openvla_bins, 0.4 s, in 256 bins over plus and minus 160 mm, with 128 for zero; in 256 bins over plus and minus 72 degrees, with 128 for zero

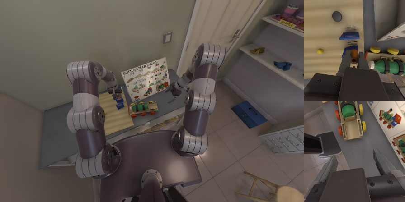R 125 -36 804, -48 52 71, -17 -84 51, 94. L -274 -38 833, 0 52 86, 100 -7 5, 21. Base. Camera 837, 0 -52 -85

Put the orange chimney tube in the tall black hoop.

128 128 128 128 128 128 255 148 108 79 128 142 151 2 128 128 128
